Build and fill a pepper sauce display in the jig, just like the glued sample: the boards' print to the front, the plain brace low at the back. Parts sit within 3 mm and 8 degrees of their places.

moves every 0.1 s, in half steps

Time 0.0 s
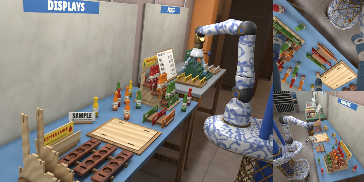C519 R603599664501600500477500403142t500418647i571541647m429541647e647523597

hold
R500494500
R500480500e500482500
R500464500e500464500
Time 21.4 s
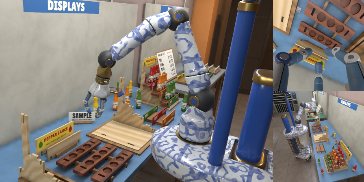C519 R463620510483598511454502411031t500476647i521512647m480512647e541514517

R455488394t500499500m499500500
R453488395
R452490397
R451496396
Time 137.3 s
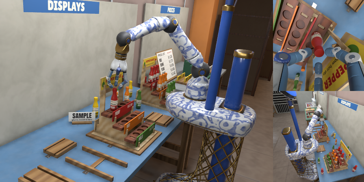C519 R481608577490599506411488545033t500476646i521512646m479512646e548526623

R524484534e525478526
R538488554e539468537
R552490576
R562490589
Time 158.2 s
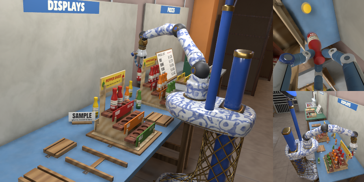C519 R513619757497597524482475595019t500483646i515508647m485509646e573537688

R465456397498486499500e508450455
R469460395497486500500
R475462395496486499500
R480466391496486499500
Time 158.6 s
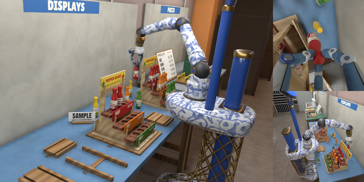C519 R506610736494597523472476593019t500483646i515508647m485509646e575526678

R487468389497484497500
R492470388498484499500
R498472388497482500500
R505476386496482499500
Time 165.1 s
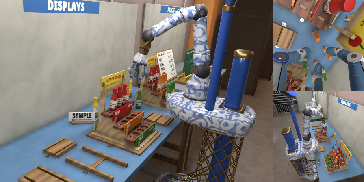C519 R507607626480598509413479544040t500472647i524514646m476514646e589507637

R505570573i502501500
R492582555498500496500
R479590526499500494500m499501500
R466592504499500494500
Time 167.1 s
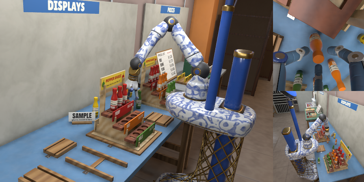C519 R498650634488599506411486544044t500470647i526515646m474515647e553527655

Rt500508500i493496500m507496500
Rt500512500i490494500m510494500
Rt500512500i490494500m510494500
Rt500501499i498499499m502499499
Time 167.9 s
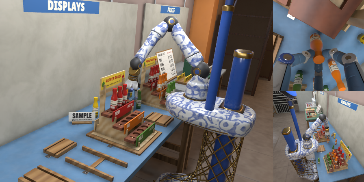C519 R498651634488599506411486544019t500483646i515509645m485509645e553527655

Rm515491492
hold
Rm515492492
hold
R500496500
R503484500
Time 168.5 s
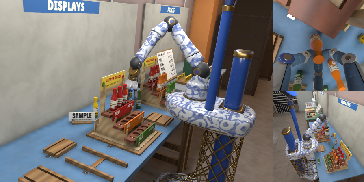C519 R498650634488599506411486544018t500483646i515508645m485509645e553527655

R506466499
R518450497
R532436492
R545420482500502503500
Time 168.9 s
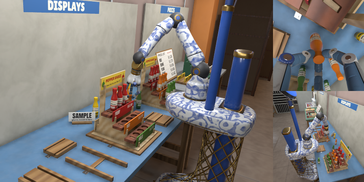C519 R502639632487599507412486544018t500483646i515508645m485509645e561521654

R556408476
R558404467502500501500
R552406457
R545412441
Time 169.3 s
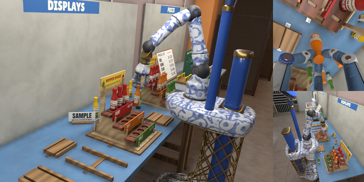C519 R513620625485599508412483545018t500483646i515508645m485509645e582509642

R535418425
R520428411
R508440401498500496500
R493456394497500495500e457506537
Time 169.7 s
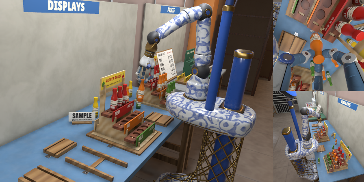C519 R517606607486599508412484545018t500483646i515508645m485509645e593506628

R480472391497500495500
R463490393495500496500
R456506392495500496500
R447522398
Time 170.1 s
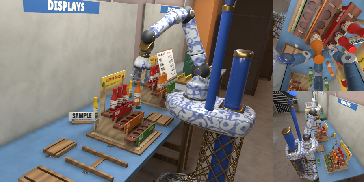C519 R510605584489599506412488545018t500483646i515508645m485509645e571512636

R441536408498500499500
R442544422
R448546437e422554466
R466538460
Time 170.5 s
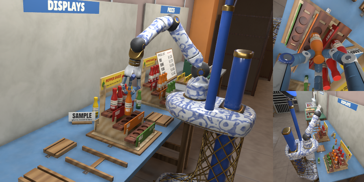C519 R499614569491599506412489545018t500483646i515508645m485509645e550524629

R479530481
R492516494
hold
R500498500
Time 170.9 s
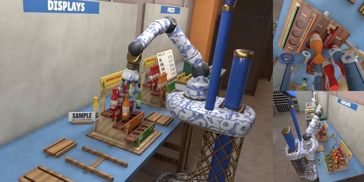C519 R497618567490599506412488545018t500483646i515508645m485509645e547527627

hold
R500500500
R502508501
R502518501499500502500
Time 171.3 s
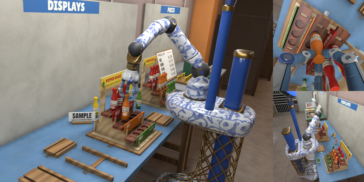C519 R497619568490599506412488545018t500483646i515508645m485509645e546527627

R502522501
R502522501
R499518502
R500516500
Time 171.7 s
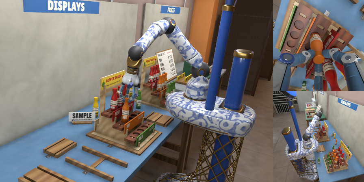C519 R497623568489599505412488545018t500483646i515508645m485509645e545528626

R500516500
R502518501
hold
R500502500
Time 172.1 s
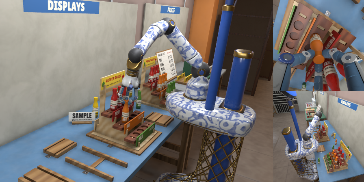C519 R497626567489599505412488545018t500483646i515508645m485509645e544529626

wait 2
R500502503t500509496i489495495m511494495
Rt500503499i496498499m504498499
Rt500499500i501500500m499500500
Rt500499500i501500500m499500500
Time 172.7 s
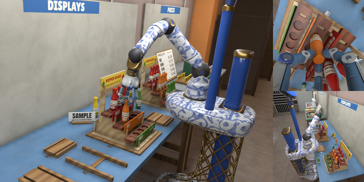C519 R497626568489599505412488545021t500482646i516509646m484509646e544529626

Rt500498500i501501500m498501500
R500502500t500498500i502501500
Rt500497500i503502500m497502500
Rm498501500
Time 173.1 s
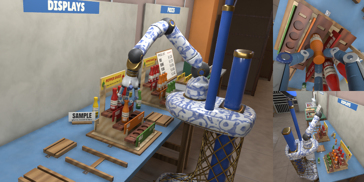C519 R497627568489599505412488545026t500479646i519510646m482511646e544529626

Rt500498500
Rt500498500i501501500m499501500
Rt500498500i501501500m498501500
hold
Rm499501501
Ri501501501
Rt500499501
R500496500
R500480500
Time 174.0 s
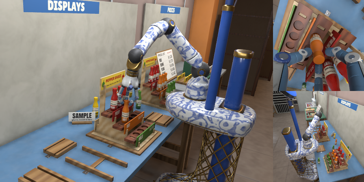C519 R497626568489599505412488545033t500475647i521512647m479512647e544529626

R503464500
R505462504
R508472512
R518482532498500499500e521482528
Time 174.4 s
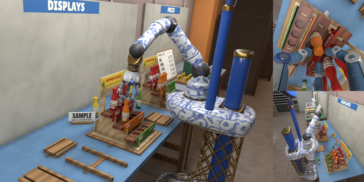C519 R498620569489599505412488545033t500475647i521512647m479512647e548526627

R528486554m499500500
R537490579500500497500
R541492592499500494500t500499500i501500500
R542494601e568464553
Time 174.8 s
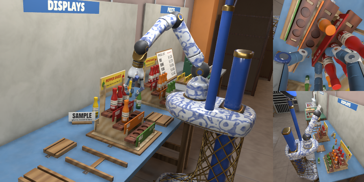C519 R505618583490599504411489545034t500475647i521512647m478512647e558519636

R541496605t500498500i502501500m499501500e572468548
R537498607501500496500e571472539
R530500606499500494500m498501500
R518502608499500494500t500499500
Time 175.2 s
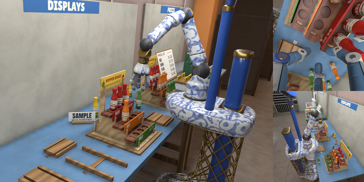C519 R512617605492600503411491545037t500473647i523513647m477513647e573512645

R508506612499500494500t500499500i501501500m498501500
R492510609t500498500
R476516606500500497500i501501500e494516555
R458522600500500497500i502501500m499501500
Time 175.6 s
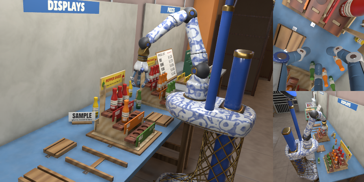C519 R511619627495600502411494545040t500472647i524514647m476514647e578513653

R447526594500500497500t500499500m499501500
R438532586500500497500m499501500
R433536580
R428540576501500498500e441558550
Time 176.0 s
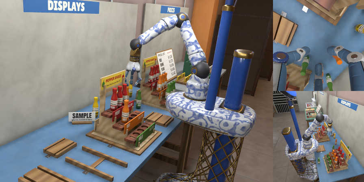C519 R499625645497600500411497545043t500471647i526515647m475515647e568522666

R425540573501500498500e441564547
R425544571501500498500e442568540
R426546566501500498500
R433544557
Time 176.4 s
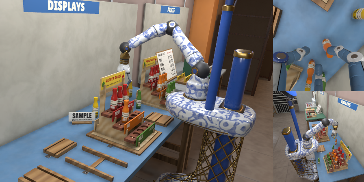C519 R484635660500600500411500545043t500471647i526515647m475515647e556536675

R444540547500500500500
R463534529
R480526515
R491514505
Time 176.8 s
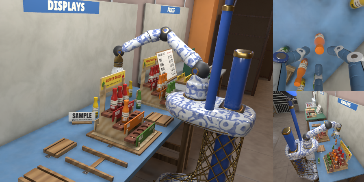C519 R476642667501600499411501545043t500471647i526515647m475515647e549545677

hold
hold
hold
R500516497
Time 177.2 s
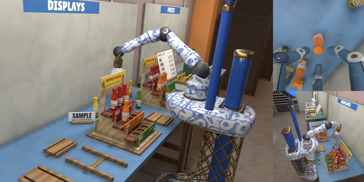C519 R476643668500600500411500545043t500471647i526515647m475515647e549545677

R500532497
R501540498
R500534500
R500520500
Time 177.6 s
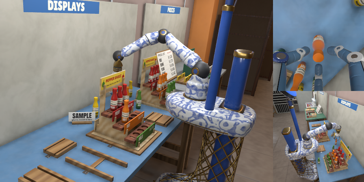C519 R476650667500600500411500545043t500471647i526515647m474515647e547549677

hold
hold
Rt500504500i496498500m503498500
Rt500510500i492495500m508495500
Rt500513500i488493500m511493500
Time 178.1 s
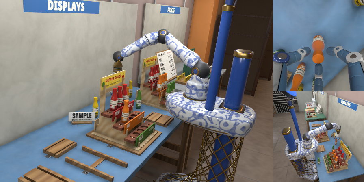C519 R476650667500600500411500545036t500475647i523513647m477514647e547549677

Ri489494499m511493499
Rt500505498i493496497m506496497
Rt500509496i489494494m511494495
Rt500514493i484490490m516491491
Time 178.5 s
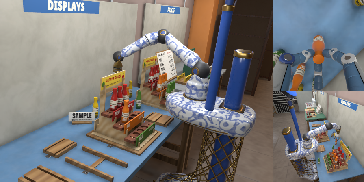C519 R476651667500600500411500545020t500482647i515509647m484509646e547549677

Ri484490490m516491491
hold
hold
R501474498i484491491e509490502
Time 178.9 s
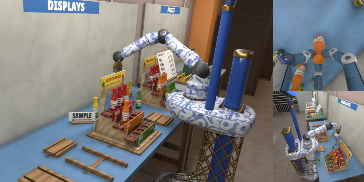C519 R476651667500600500411500545018t500483647i515509646m485508646e547549677

R507448495e518474499
R525426485e535452492
R544416468e547434484
R558416454e556426478
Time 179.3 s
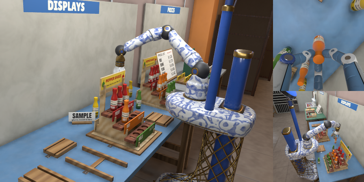C519 R480637664499600500411499545018t500483646i515509646m485508646e553540676

R565422445e558428473
R569430437e558432467
R568434432e557436461
R564436424e553442453
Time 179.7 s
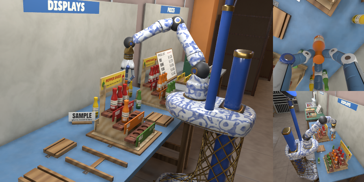C519 R494622652499600500411499545018t500483646i515509646m485508646e566525669

R560438420e550448448
R553442412e544454446
R549444408e540460445
R541450402e531470446
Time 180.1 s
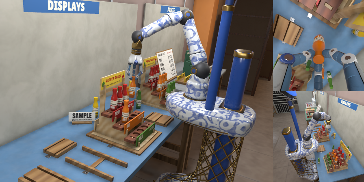C519 R505610635499600501411499545018t500483646i515509646m485508646e576514657

R535454397i485490491m515492491e522476448
R526464392e505486455
R518472389e489494463
R505488386e464506471
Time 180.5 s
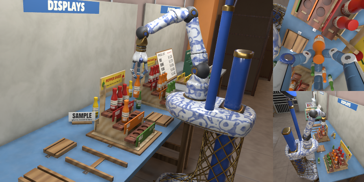C519 R511603613500600501411499545018t500483647i515508646m485508646e578511647

R494504387e441516478
R483524391e420528479
R473538396e412538472
R469548411e414542469
